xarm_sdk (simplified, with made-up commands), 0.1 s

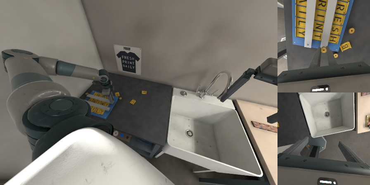R 504 -138 416, 0 0 -100, 0 -100 0, 128. L 346 539 64, 0 0 -100, 77 63 0, 22. Base. Head 39 48. Camera 116 52 705, 52 42 -75, 63 -78 0
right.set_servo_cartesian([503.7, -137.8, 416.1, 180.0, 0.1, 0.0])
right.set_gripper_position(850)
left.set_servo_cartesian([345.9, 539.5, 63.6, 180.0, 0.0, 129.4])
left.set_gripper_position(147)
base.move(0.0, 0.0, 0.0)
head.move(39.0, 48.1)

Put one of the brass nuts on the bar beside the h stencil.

right.set_servo_cartesian([504.0, -137.8, 416.0, 180.0, 0.1, 0.0])
left.set_servo_cartesian([345.6, 540.6, 58.8, 180.1, 0.0, 128.9])
left.set_gripper_position(82)
base.move(0.0, 0.1, 0.0)
